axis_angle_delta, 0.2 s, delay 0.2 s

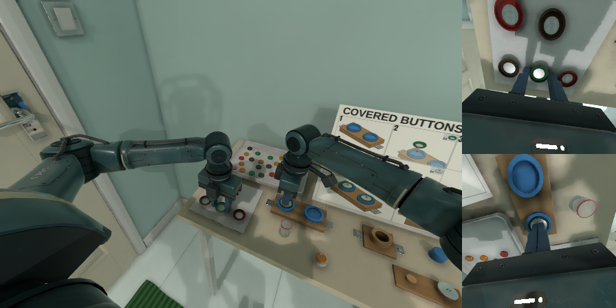R 509 71 41, 0 1 -100, -100 -1 0, 0. L 414 237 22, 0 -1 -100, 1 -100 1, 37. Base. Camera 106 41 488, 70 37 -60, 47 -88 0

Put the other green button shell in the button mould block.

right position: 0.0 0.0 -0.1; gripper: 1.3
left position: 0.0 0.0 0.0; gripper: 3.4
base: 0.0 0.0 0.0
